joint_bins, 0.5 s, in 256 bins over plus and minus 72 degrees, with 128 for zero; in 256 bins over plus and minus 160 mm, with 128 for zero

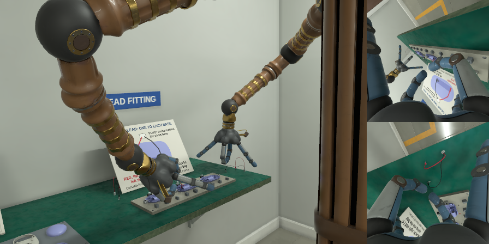R joints 47 75 -130 99 61 -51 -48, 593 -243 900, 8 4 -100, -42 91 0, 13, tips 0 -16 163, 143 0 160, 0 17 163, -146 0 157. L joints 78 72 -146 105 -16 17 52, 453 204 948, 24 -80 -55, -16 52 -84, 12, tips 0 16 163, 146 -1 158, 0 -16 163, -146 0 158. Torso joints 598. Base. Camera -320 846 1302, 74 -66 -13, -67 -74 -4

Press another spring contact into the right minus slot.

127 124 127 123 127 130 126 18 128 128 128 128 128 128 128 128 128 128 128 128 128 128 128 128 128 128 128 16 128 128 128 128 128 128 128 128 128 128 128 128 128 128 128 128
